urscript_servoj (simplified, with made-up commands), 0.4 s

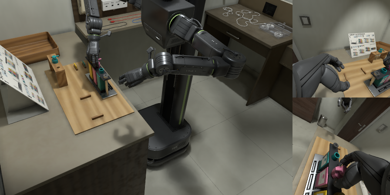R joints 114 32 -126 116 79 -27 32, 461 -21 964, 0 0 -100, 51 86 0, 33, tips 12 16 105, 20 62 105, 5 62 106, -8 34 55, -18 33 50. L joints 123 97 -118 122 105 -45 34, 440 297 1060, 0 -65 -76, -100 -1 0, 36, tips 12 -15 104, 20 -63 106, 5 -63 106, -9 -34 56, -18 -33 50. Torso joints 718. Base. Camera 818 1045 1698, -41 -63 -66, -86 51 4
right: servoj([1.9982, 0.5628, -2.1986, 2.0310, 1.3800, -0.4762, 0.5501])
right: rq_move(151)
right: set_thumb([0.012, 0.016, 0.105])
right: set_index([0.020, 0.062, 0.105])
right: set_middle([0.005, 0.062, 0.106])
right: set_ring([-0.008, 0.034, 0.055])
right: set_little([-0.018, 0.033, 0.050])
left: servoj([2.1387, 1.6977, -2.0641, 2.1289, 1.8401, -0.7844, 0.5976])
left: rq_move(142)
left: set_thumb([0.012, -0.015, 0.104])
left: set_index([0.020, -0.063, 0.106])
left: set_middle([0.005, -0.063, 0.106])
left: set_ring([-0.009, -0.034, 0.056])
left: set_little([-0.018, -0.033, 0.050])
set_torso([0.718])
set_base([0.000, 0.000, 0.0000])

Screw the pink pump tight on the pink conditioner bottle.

right: servoj([1.9116, 0.5287, -2.0700, 2.1408, 0.9452, -0.9108, 1.4047])
right: rq_move(221)
right: set_thumb([0.016, 0.051, 0.092])
right: set_index([0.018, 0.044, 0.100])
right: set_middle([0.004, 0.043, 0.099])
right: set_ring([-0.008, 0.034, 0.052])
right: set_little([-0.017, 0.033, 0.048])
left: set_thumb([0.013, -0.014, 0.105])
left: set_middle([0.005, -0.064, 0.105])
set_base([0.000, 0.000, -0.0003])
